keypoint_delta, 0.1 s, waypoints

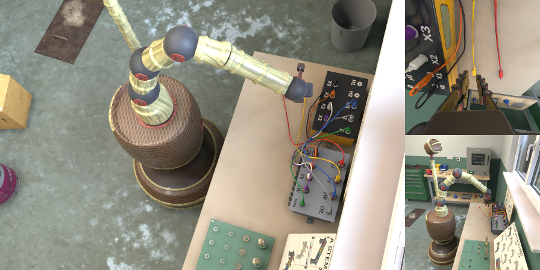R 116 1698 838, 17 90 41, -98 11 17, 19. Camera 1788, -15 92 37, 99 17 0

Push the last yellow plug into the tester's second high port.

R487541500514489511515491515
